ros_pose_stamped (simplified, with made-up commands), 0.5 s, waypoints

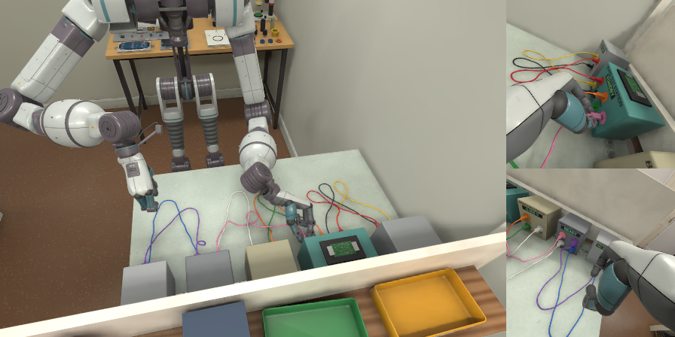R 611 -134 161, 1 14 -99, 100 -1 0, 10, tips 24 37 133, 26 80 135, 9 54 93. L 774 326 65, 85 5 -53, 16 -97 16, 0, tips 20 -44 153, 24 -73 155, 9 -55 78. Base. Camera 1180 28 943, -63 17 -76, 21 98 4
right_pose: {position: {x: 0.6114, y: -0.1342, z: 0.1614}, orientation: {x: -0.709, y: -0.702, z: -0.051, w: 0.048}}
right_gripper: {position: 0.0101}
right_thumb: {thumb_x: 0.0240, thumb_y: 0.0368, thumb_z: 0.1333}
right_index: {index_x: 0.0259, index_y: 0.0803, index_z: 0.1352}
right_middle: {middle_x: 0.0088, middle_y: 0.0542, middle_z: 0.0925}
left_pose: {position: {x: 0.7737, y: 0.3258, z: 0.0648}, orientation: {x: 0.867, y: 0.109, z: 0.486, w: 0.030}}
left_gripper: {position: 0.0000}
left_thumb: {thumb_x: 0.0201, thumb_y: -0.0440, thumb_z: 0.1533}
left_index: {index_x: 0.0242, index_y: -0.0729, index_z: 0.1552}
left_middle: {middle_x: 0.0089, middle_y: -0.0555, middle_z: 0.0780}
base: {forward: 0.0000, left: 0.0000, turn_left: 0.000}

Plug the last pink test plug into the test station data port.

right_pose: {position: {x: 0.6111, y: -0.1340, z: 0.1620}, orientation: {x: -0.708, y: -0.702, z: -0.052, w: 0.048}}
right_gripper: {position: 0.0102}
right_thumb: {thumb_x: 0.0239, thumb_y: 0.0360, thumb_z: 0.1332}
right_index: {index_x: 0.0257, index_y: 0.0801, index_z: 0.1351}
right_middle: {middle_x: 0.0088, middle_y: 0.0545, middle_z: 0.0920}
left_pose: {position: {x: 0.7774, y: 0.3251, z: 0.0662}, orientation: {x: 0.867, y: 0.109, z: 0.486, w: 0.030}}
left_thumb: {thumb_x: 0.0222, thumb_y: -0.0591, thumb_z: 0.1493}
left_index: {index_x: 0.0263, index_y: -0.0580, index_z: 0.1504}
left_middle: {middle_x: 0.0089, middle_y: -0.0555, middle_z: 0.0790}
base: {forward: 0.0001, left: 0.0000, turn_left: 0.000}
